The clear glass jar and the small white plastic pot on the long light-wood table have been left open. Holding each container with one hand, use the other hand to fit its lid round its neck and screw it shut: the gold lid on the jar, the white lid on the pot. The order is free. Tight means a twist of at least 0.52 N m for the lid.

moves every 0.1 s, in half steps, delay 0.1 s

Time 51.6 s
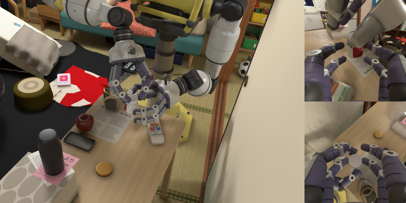C541 R498700490523577440407500463038t530468734i529532734m471536736r471463736e378638602 L498723495416517449448500585076t530550734i529449734m471452734r471548734e614773625

Rm500481494r500521493
Rm500480494
Rm500479493r500522493
Rm500478493 L502500501t500503500i500497500m500497500r500504500
Rm500477493r500523492 L512498507
Rm500476493r500524492 L525498516t500502500i500498500
Rr500525491 L545496530
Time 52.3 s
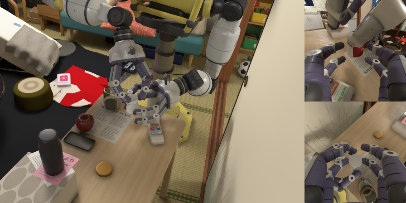C541 R498700490523577440407500463038t530468734i529532734m471536735r471464735e378638602 L499723495416517449448500585079t530552734i529448734m471448734r471552734e615773625

R501500498m500475492 L561494538
R499502488m500474492r500526491 L569490542
R497508474r500527491 L563492537
R494516454500502500500m500473491 L547496529
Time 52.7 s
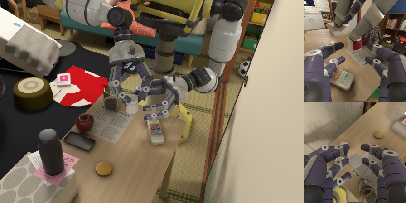C541 R498700489523577440407500463038t530468734i529532734m471536735r471464735e379638602 L510721502416518448447500585080t530553734i529447734m471448734r471553734e624773632

R494522436500504500500m500472491r500528490e526506479 L529496517
R491526418m500471490r500529490 L512498507e512502505
R490530405498504500500m500470490
R489536400498504500500r500530489
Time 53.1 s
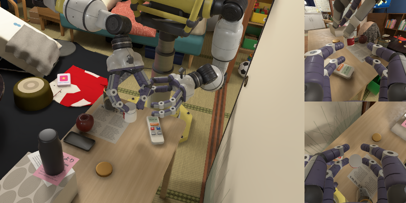C541 R497704476523577440406500465038t530468734i529532734m471536735r471464735e384640598 L517720506416517448448500585080t530553734i529447734m471448734r471553734e631772637

R488534396498506499500m500469489r500531489
R489528402m500468489
R488530404496506501500r500532488
R489534410m500467489r500533488
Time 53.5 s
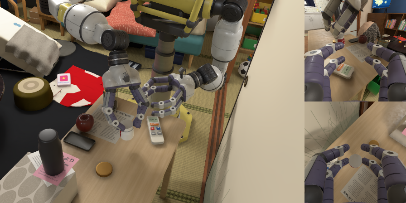C541 R494711456522578441406501467038t530468734i529532734m471536735r471464735e394645590 L517720506416518448448500585080t530553734i529447734m471448734r471553734e631773636

R491534424494506501500m500466488
R494534446m500465488r500534487
R495534466r500535487
R498528484m500464487
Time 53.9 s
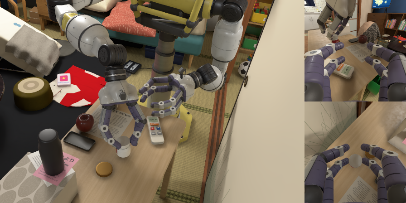C541 R492718440520578440405501469038t530468734i529532734m471536735r471464735e405650585 L517720506416518448448500585080t530553734i529447734m471448734r471553734e631773636

R497522495r500536487
R500512500m500463487r500537486
R500508502
Rm500462486r500538485
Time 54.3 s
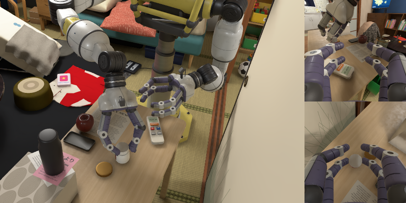C541 R492723438520577439405500470038t530468734i529532734m471536735r471464735e406653584 L517720506416518449448500585080t530553734i529447734m471448734r471553734e631773636

Rm500461486
Rr500539485
Rm500460485r500540485
Rt500491500i500510500m500469487r500531486
